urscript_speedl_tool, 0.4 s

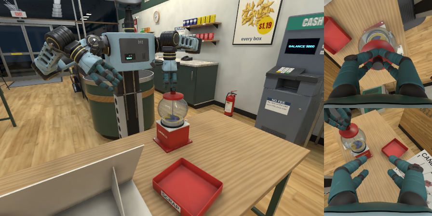R -179 133 579, 73 68 4, 5 0 -100, 46, tips 19 -31 131, 19 31 131, -19 31 131, -19 -31 131. L 34 202 752, 0 100 0, -11 0 99, 0, tips 19 7 127, 19 -4 126, -19 -20 131, -19 19 131. Base. Camera 519, 0 38 92, 100 1 0

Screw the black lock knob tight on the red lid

speedl(in_tool([0.000, 0.000, 0.000, 0.00, 0.00, 0.00]), a=5) # right
rq_move(150) # right
set_thumb([0.000, 0.000, 0.000]) # right
set_index([0.000, 0.000, 0.000]) # right
set_middle([0.000, 0.000, 0.000]) # right
set_ring([0.000, 0.000, 0.000]) # right
speedl(in_tool([-0.001, 0.015, 0.000, 0.00, 0.00, 0.77]), a=5) # left
rq_move(255) # left
set_thumb([0.000, 0.000, 0.000]) # left
set_index([0.000, 0.000, 0.000]) # left
set_middle([0.000, 0.000, 0.000]) # left
set_ring([0.000, 0.000, 0.000]) # left
set_base([0.000, 0.000, 0.000])
